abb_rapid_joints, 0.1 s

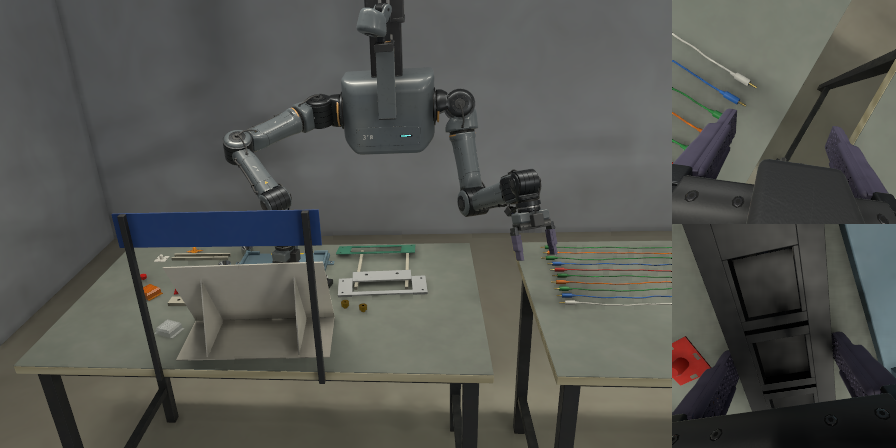R joints 77 52 -103 94 -67 -9 56, 464 -326 14, 0 0 -100, -96 27 0, 94. L joints 19 6 21 105 -6 -99 4, 553 435 150, 39 15 -91, 34 -94 0, 94. Torso joints 428. Base. Camera 2129 104 958, -90 -14 -40, -12 99 -7
T_ROB_R: MoveAbsJ [77.5,52.0,-103.3,93.5,-67.5,-9.1,56.4], vmax, fine, tool0;
T_ROB_R: g_MoveTo 94.0;
T_ROB_L: MoveAbsJ [18.9,5.7,20.9,104.6,-5.7,-99.5,3.6], vmax, fine, tool0;
T_ROB_L: g_MoveTo 94.0;
Set_torso [427.7];
Set_base [0.0,0.0,0.0];

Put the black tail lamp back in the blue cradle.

T_ROB_R: MoveAbsJ [77.3,52.3,-103.1,93.6,-67.1,-8.9,56.0], vmax, fine, tool0;
T_ROB_R: g_MoveTo 80.0;
